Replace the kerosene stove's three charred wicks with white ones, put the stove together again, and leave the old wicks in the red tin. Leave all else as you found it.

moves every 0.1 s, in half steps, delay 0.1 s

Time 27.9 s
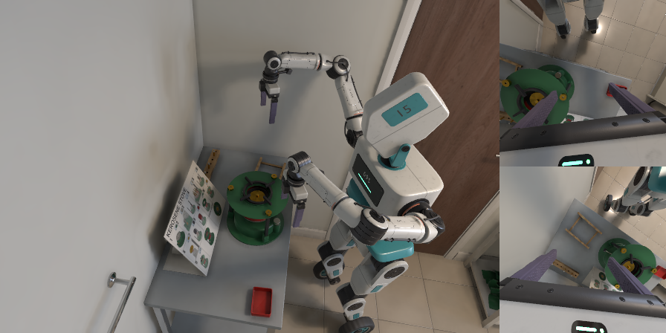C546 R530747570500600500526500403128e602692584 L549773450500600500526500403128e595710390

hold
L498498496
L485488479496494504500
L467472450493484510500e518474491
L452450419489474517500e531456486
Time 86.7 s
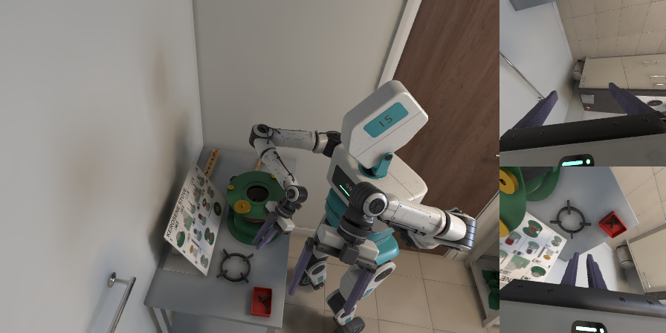C546 R517794427451583473548500412020e520731514 L548701330469583453595524480128e635681368

R471498609503518494500e510500597
R471502609503518494500e518500598
R471502609503516494500
R471504609505516495500
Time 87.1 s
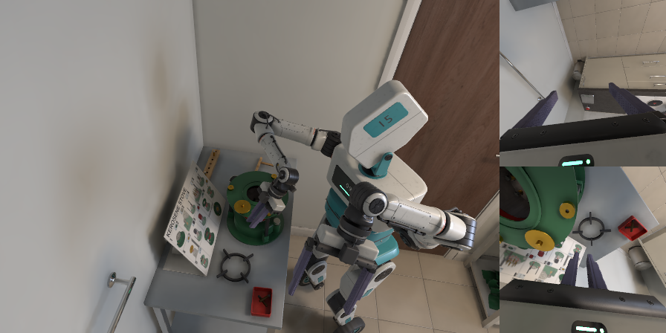C546 R511793451452585481536499407020e522731536 L548701330469583453595524480128e635681368

R472502607503518494500
R472502607503518494500
R474502607503516494500e553512589
R474502607503516494500
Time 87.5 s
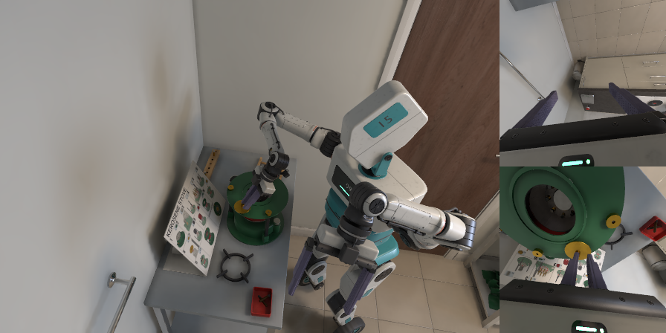C546 R505793475454588488524499403020e531735558 L548701330469583453595524480128e635681368

R474502607503516494500
R472502607503518496500
R472502607501518496500
R474502607501516494500
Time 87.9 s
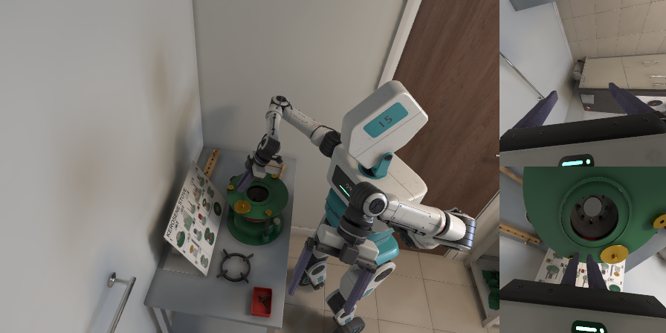C546 R499793498456590494513500401020e544739575 L548701330469583453595524480128e635681368

R474500607501516494500
R474500607503518494500
R474502607503518494500
R472502605501516494500
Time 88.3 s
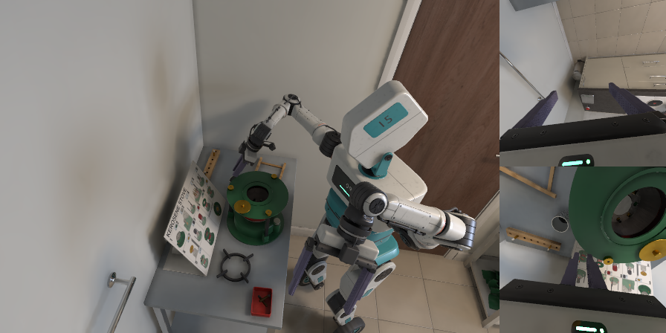C546 R494794522460591500500500400020e559744586 L548701330469583453595524480128e635681368

R472502605501516496500
R474502607501516496500
R474502607501516496500e527514510 Le500500498
R474504605501516496500
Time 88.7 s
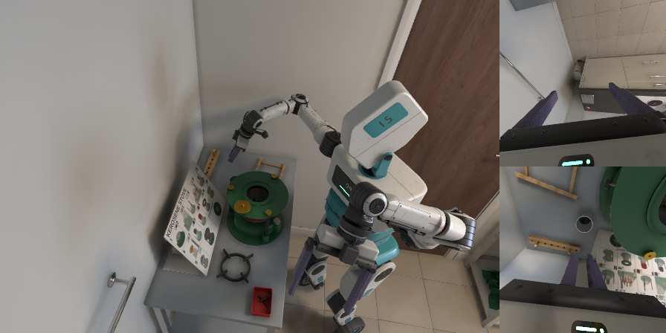C546 R488794545464593504488500401020e568746590 L548701330469583453595524480128e635681368

R472510605501518496500
R470518603499518494500
R469526600499518494500
R467538596501518496500
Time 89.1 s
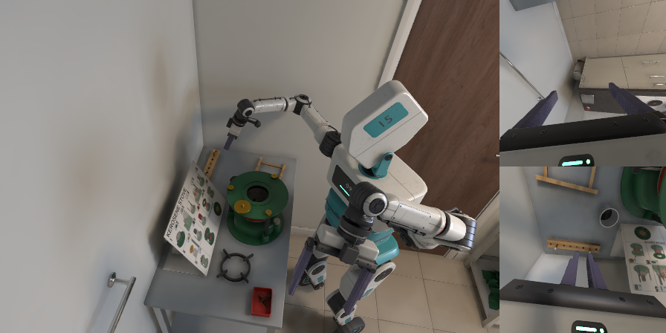C546 R482797568469595507476499403020e571748591 L548701330469583453595524480128e635681368

R468550590501518496500
R468560580499518496500
R467572572499516496500
R465584559500510498500
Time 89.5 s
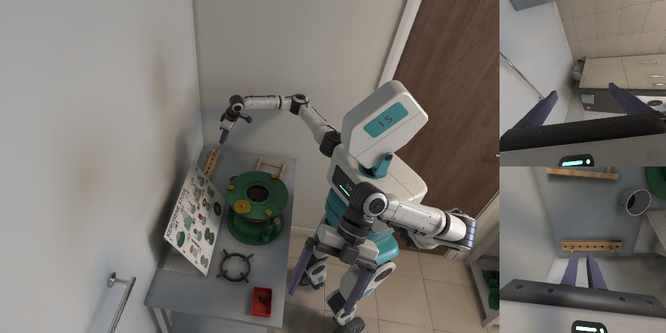C546 R475807588474596510463499407020e567746590 L548701330469583453595524480128e635681368

R467590546500508498500
R471586532
R477578521
R482558511502502502500
